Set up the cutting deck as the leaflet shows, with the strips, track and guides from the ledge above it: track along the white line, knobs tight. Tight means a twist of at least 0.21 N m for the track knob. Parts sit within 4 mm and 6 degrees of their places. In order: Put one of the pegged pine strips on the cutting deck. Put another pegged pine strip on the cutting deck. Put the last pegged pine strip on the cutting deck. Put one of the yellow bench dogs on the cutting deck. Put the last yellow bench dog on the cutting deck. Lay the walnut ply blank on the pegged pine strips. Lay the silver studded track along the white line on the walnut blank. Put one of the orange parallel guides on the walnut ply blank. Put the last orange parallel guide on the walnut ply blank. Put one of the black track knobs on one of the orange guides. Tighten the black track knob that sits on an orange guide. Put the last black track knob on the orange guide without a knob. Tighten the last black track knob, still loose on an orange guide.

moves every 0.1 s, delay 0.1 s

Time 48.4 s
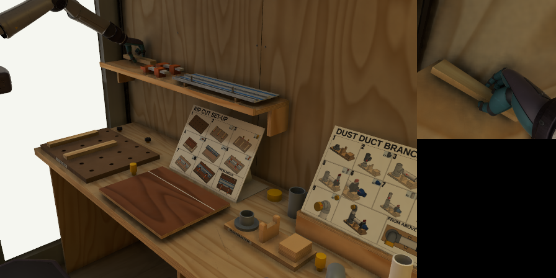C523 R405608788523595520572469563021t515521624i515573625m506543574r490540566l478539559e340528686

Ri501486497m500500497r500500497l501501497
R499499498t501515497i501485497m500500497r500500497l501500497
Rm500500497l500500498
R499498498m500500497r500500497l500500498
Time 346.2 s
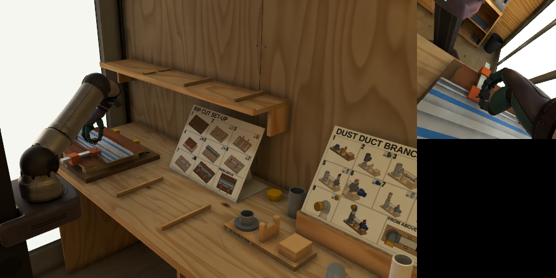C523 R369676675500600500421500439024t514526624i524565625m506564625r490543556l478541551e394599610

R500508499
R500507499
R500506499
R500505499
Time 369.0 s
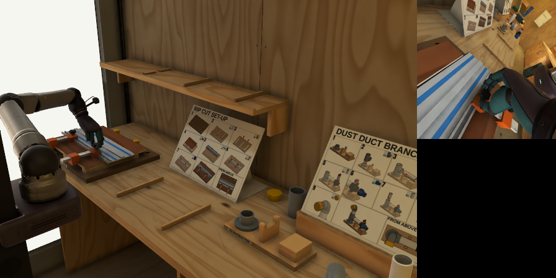C523 R369682675501600500574499433025t514525624i524564625m506565625r490541562l478540556e314617609

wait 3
Rt501502500i500498500
Rt500501500i500499500m500499500
Rt500499500i500501500m500501500
Rt500497500i500503500m500503500
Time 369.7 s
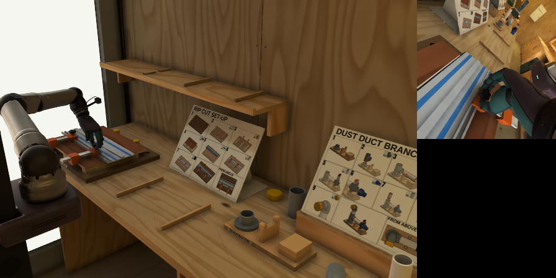C523 R369682675500600500572499430026t514524625i524565626m506565625r490541562l478540556e316618611

Rt500496500i500504500m500504500
Rt500498500
Rt501500500i500503500m500503500r500500501l500500501
Rt501501500r500500502l500500502
R500499498500497500500t501497500i499506500m500506500r500499503l500499503
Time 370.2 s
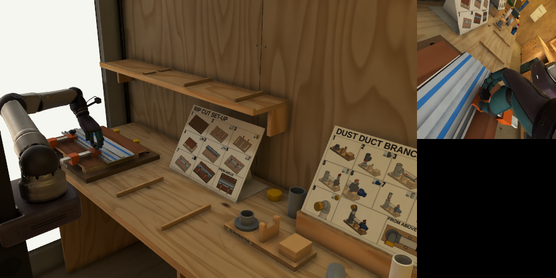C523 R369682675500600500572499430033t514521624i524569626m506570626r490541562l478540556e316618611

R498500499501477500500t500495500i499506500m500506500r500500502
R497499500501455500500r500500502e467485468
R496499499500436500500t500498500r500500501l501500501
R497498498500427500500
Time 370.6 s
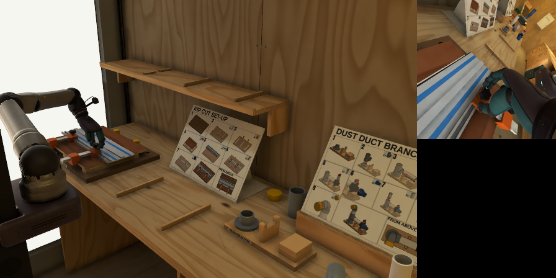C523 R369682675500600500583500444043t515518624i523575626m506576625r490541565l478539559e312616607

R498498497500424499500
R499499496501423499500
R500499496501423499500
R500500496501425499500
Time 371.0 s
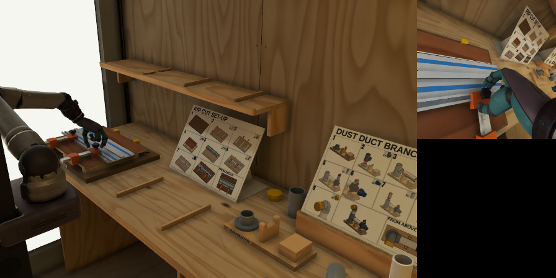C523 R368682675499600499598501520044t515517624i523576626m506576625r491541566l479539560e305601592

R500499496501434499500
R500498497502445499500
R500496498502454500500e587453496
R500496499502459500500e589465498
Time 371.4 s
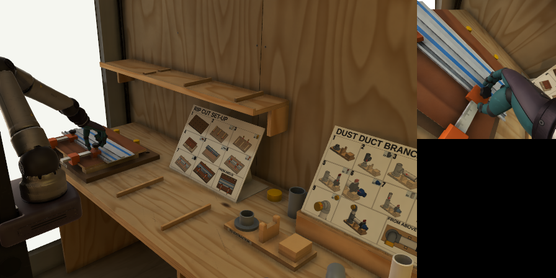C523 R369683674500600498559502581044t515517624i523576626m506576625r491541566l479539560e325578586

R500495500502462500500e589474498
R501495499502464500500e589482498
R501495500502465501500e586490497
R502495500502465501500e581497497
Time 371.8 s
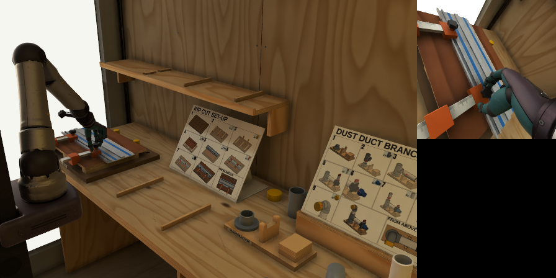C523 R368683673501600498515502599044t515517624i523576626m506576625r491541566l479539560e359567586

R502496500501461501500e579505498
R502495501501455501500e579512500
R502496501501448501500e576519503
R502496501501440502500e571528509
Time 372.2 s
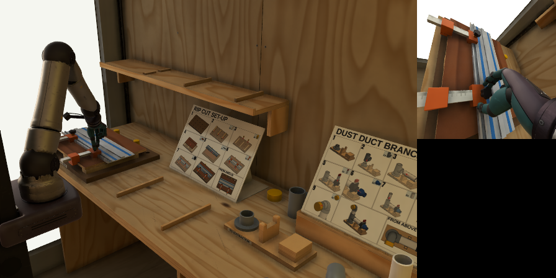C523 R369683673501600498479502598044t515517624i523576626m506576625r491541566l479539560e376568585

R503496501501432502500e561536518
R503497501501427502500e549543527
R504497501501425502500
R504499500500424501500
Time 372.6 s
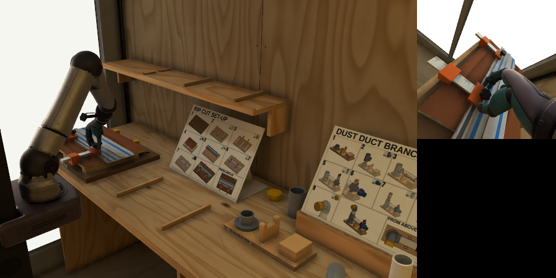C523 R369682674501600500416501554044t515517624i523576626m506576625r491541566l479539560e398581592

R504499500500423501500t500501500i500499500m500499500
R501500499499423500500t501505499i500497499m500498499r500500499l500500499
R499500499499426500500t500502500i500498500m500498500r500500501l500499500
R499500498499445500500l500499500
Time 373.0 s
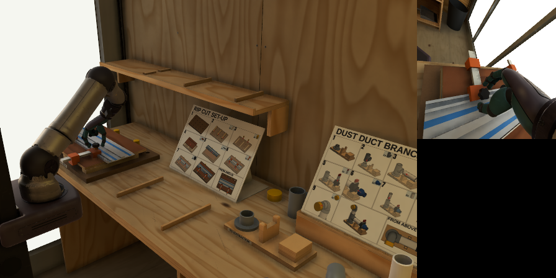C523 R369682675501600501401501484041t515519624i523575626m506576625r491541566l479539560e401593602

R499499498498467500500l500500501
R501499497
R500499498499495500500l500501500
hold
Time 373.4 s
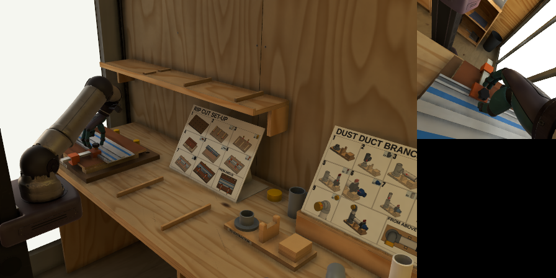C523 R369682675500600500420500440040t515519624i523574626m506574625r491541567l479539560e396603611

hold
Rt500505500i500494500m500495500
hold
Rt500505500i500494500m500495500
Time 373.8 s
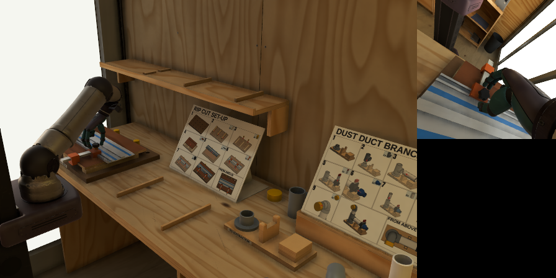C523 R369682675500600500421500439038t515520624i523573626m506573625r491541567l479539560e396603611

Rt500504500i500494500m500495500
Rt500504500i500494500m500495500
Rt500499500i500498500m500495500
R500499498500502500500t500499500i500499499m500494500
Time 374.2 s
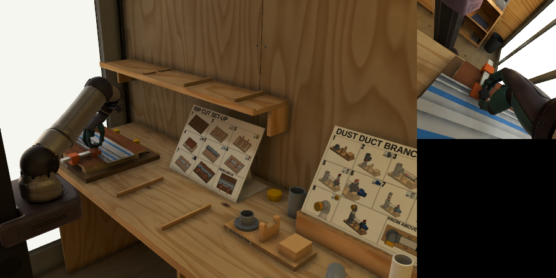C523 R369682675500600500421500439026t515525625i524566626m506567626r491541567l479539560e396603611

R501499499500514500500t500505499i500495499m500499499r500500499l500500499
R501499499500530500500t501507499r500500497l500500498
R502499499500543500500l500500497e515473475
R501499498500550500500m500498499r499500497
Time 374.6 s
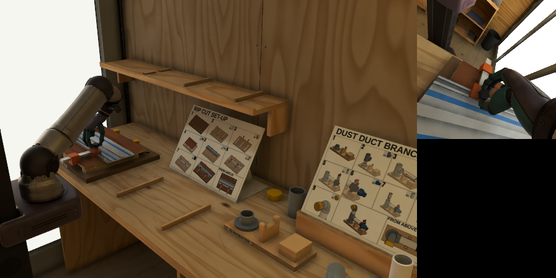C523 R369682675500600500414500448025t514525625i524565626m506565625r491541565l479539559e397601610

R501499498500552500500t502505499l500500498
R501499498500553500500r500500498
R501499498501553500500
R501499498501553500500
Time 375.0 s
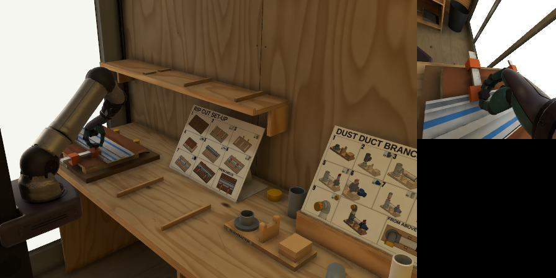C523 R369682675501600499400501500025t514525625i524565626m506566625r490540562l478540556e401591600

R501499498501553500500
R501499498501553500500
R501499498500553500500
R501499498500553500500
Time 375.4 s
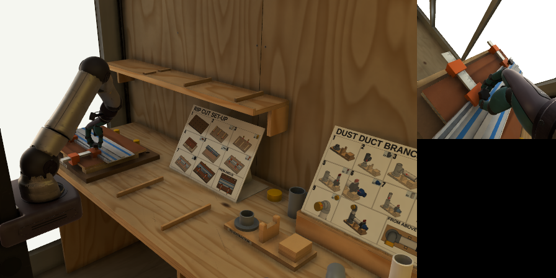C523 R369682675500600499420501560025t514525624i524565626m506566625r490540562l478539556e396578589

R501499497501552500500
R501500497501552500500
R501500497501548500500
R501500498500544499500
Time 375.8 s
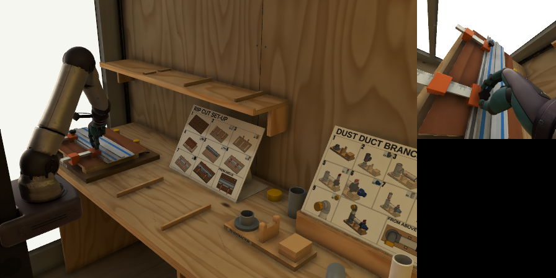C523 R369682675500600499459501591025t514526624i524565626m506566625r490540562l478539556e387571585

R500500498500540499500e423491501
R500500498500537499500
R500500498500536499500
R500500498500536499500e412512501
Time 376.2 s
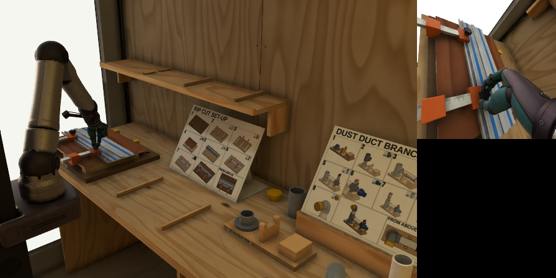C523 R369682675499600499509501600024t515526624i525565626m506566625r490540562l478539556e358567586

R500500498500538499500
R500500498500541499500e405532500
R500499498500546499500
R500499498499549498500
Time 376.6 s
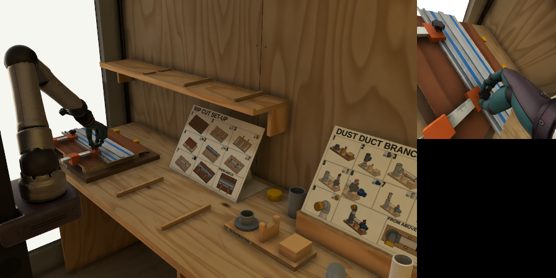C523 R369682675498600500549501587024t515526624i525565626m506566625r490540562l478539556e331575586

R499498499499551498500e417563504
R499498499499552498500
R499499499499553498500
R499499499500553498500
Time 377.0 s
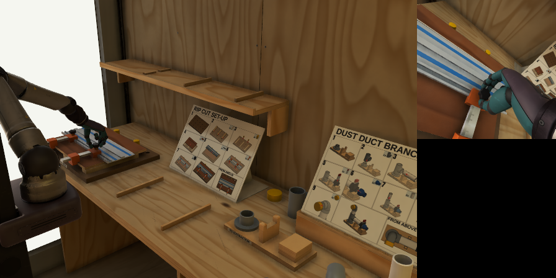C523 R369682675498600500584501555024t515526624i525565626m506565625r490540562l478539556e312589588

R499499499500553499500
R500499499500552499500
R500499499499552500500
R500499499499552500500
